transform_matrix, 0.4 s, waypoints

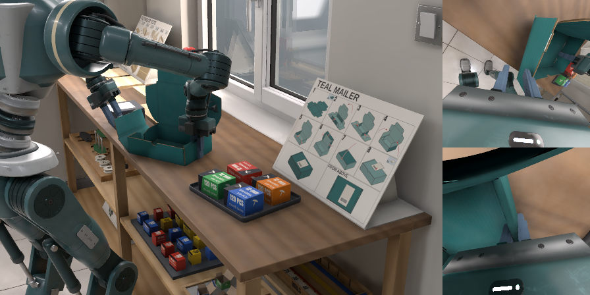R 468 -201 15, -1 -1 -100, 7 -100 1, 8. L 420 99 83, 5 -55 -84, 7 -83 55, 30. Base. Camera -820 -1225 669, 76 55 -36, 58 -81 -1
right matrix: 0.997 0.074 -0.014 0.468 0.074 -0.997 -0.008 -0.201 -0.015 0.006 -1.000 0.015; gripper: 0.008
left matrix: 0.996 0.073 0.046 0.420 0.086 -0.833 -0.546 0.099 -0.002 0.548 -0.837 0.083; gripper: 0.030
base: 0.000 0.000 0.000

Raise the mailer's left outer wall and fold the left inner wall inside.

right matrix: 0.997 0.073 -0.019 0.468 0.072 -0.997 -0.029 -0.202 -0.021 0.028 -0.999 0.004; gripper: 0.000
left matrix: 0.996 0.076 0.039 0.422 0.085 -0.842 -0.532 0.092 -0.007 0.533 -0.846 0.073; gripper: 0.021
base: 0.000 0.000 0.001
